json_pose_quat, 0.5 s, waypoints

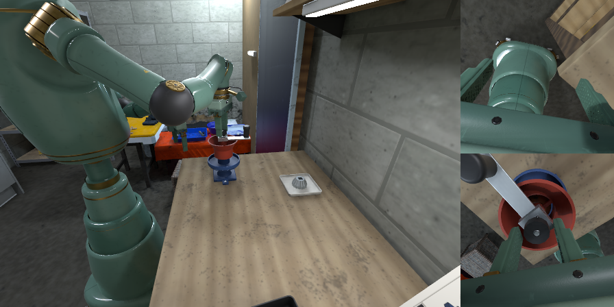R 416 -304 196, 0 0 -100, -81 -58 0, 42. L 348 -22 55, 0 0 -100, 0 -100 0, 110. Base. Camera 46 -913 473, 49 74 -46, 83 -56 -3
{"right": {"position": [0.416, -0.304, 0.196], "rotation": [0.000, 0.889, -0.458, 0.002], "gripper": 0.042}, "left": {"position": [0.348, -0.022, 0.055], "rotation": [0.000, -1.000, 0.000, 0.000], "gripper": 0.110}, "base": [0.000, 0.000, 0.000]}

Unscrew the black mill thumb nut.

{"right": {"position": [0.415, -0.304, 0.196], "rotation": [-0.002, 0.535, -0.845, 0.001]}, "left": {"position": [0.347, -0.022, 0.056]}}
